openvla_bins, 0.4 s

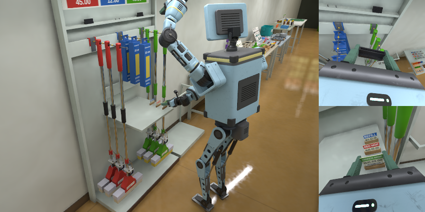R 48 -29 2010, -77 7 64, 57 -38 73, 59. L 43 -677 1640, -50 11 86, 81 -27 51, 67. Base. Camera 961, 0 -89 -46

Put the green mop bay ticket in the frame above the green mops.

162 95 140 121 142 143 131 128 128 128 128 128 128 134 128 128 128
